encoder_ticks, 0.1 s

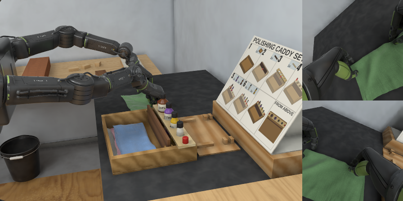R joints 76 -15 -82 32 53 -47 62, 647 171 21, -2 35 -94, 100 2 -1, 0, tips 15 39 125, 16 53 126, 6 45 63, -10 43 56, -22 42 50. L joints 94 44 -112 64 -89 47 -153, 632 331 29, -16 -6 -99, -99 -3 16, 17, tips 15 -24 124, 15 -69 125, 6 -43 74, -10 -40 66, -22 -39 59. Torso joints 370. Base. Camera 371 -1125 591, 19 90 -39, 97 -22 -5
2908,1875,1115,2417,2655,1514,2753,0,15,39,125,16,53,126,6,45,63,-10,43,56,-22,42,50,3113,2544,779,2781,1036,2587,307,17,15,-24,124,15,-69,125,6,-43,74,-10,-40,66,-22,-39,59,370,0,0,2048

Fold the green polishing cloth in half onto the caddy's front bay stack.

2908,1875,1115,2418,2655,1514,2753,0,16,53,120,18,40,121,6,45,63,-10,43,56,-21,41,51,3108,2543,778,2780,1033,2584,309,17,15,-25,124,15,-69,125,6,-43,74,-10,-40,66,-21,-40,59,370,0,0,2048
